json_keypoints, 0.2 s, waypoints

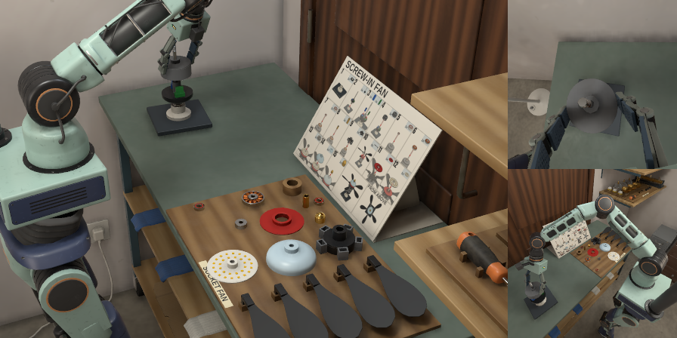R 490 404 189, -9 41 -91, 98 21 0, 84. Base. Camera -299 -1432 1122, 41 73 -54, 87 -49 -1
{"arm": {"points": [500.1, 355.2, 297.6, 438.7, 393.2, 188.5, 540.4, 415.2, 188.6]}, "base": [0.0, 0.0, 0.000]}

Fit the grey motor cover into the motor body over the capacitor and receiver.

{"arm": {"points": [499.8, 355.1, 263.3, 443.1, 394.2, 154.1, 536.2, 414.2, 154.5]}, "base": [-0.1, 0.2, 0.000]}
